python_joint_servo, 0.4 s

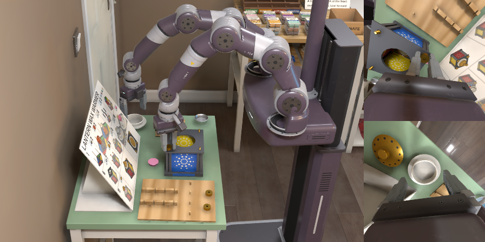R joints 3 56 16 65 0 43 -134, 565 -213 70, 0 0 -100, -74 -67 0, 92. L joints -11 25 32 91 0 33 -63, 448 113 130, 0 0 -100, 96 27 0, 22. Torso joints 758. Base. Camera 552 1551 1213, -9 -82 -56, -100 9 1
right.servo_j([0.046, 0.971, 0.277, 1.138, -0.006, 0.753, -2.344])
right.gripper.move(0.092)
left.servo_j([-0.195, 0.431, 0.555, 1.586, -0.001, 0.570, -1.106])
left.gripper.move(0.022)
torso.move(0.758)
base.move(0.000, 0.000, 0.000)

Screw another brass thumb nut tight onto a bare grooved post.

right.servo_j([0.046, 0.970, 0.278, 1.140, -0.005, 0.752, -2.344])
left.servo_j([-0.198, 0.428, 0.557, 1.590, -0.005, 0.569, -1.658])
left.gripper.move(0.017)
